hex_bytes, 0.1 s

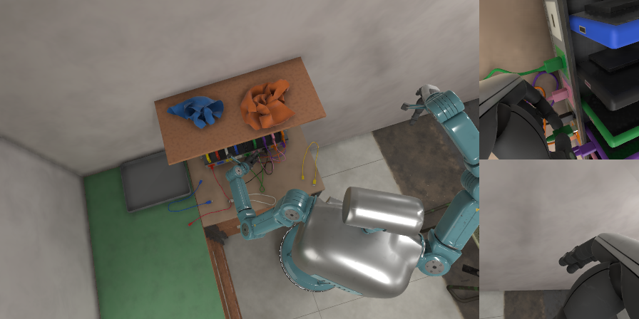R 511 999 517, 0 100 0, 39 0 92, 96, tips 15 -12 123, 21 106 124, 4 106 125. L -38 1559 582, 69 5 72, 5 -100 2, 2, tips 18 -35 106, 18 -57 109, 6 -45 63. Base. Camera 1653, -9 94 33, 100 9 0

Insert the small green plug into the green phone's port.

80080080080080080000080080080080080080080080080081380480B7E281E804FFF800800800800800800800800800800800800
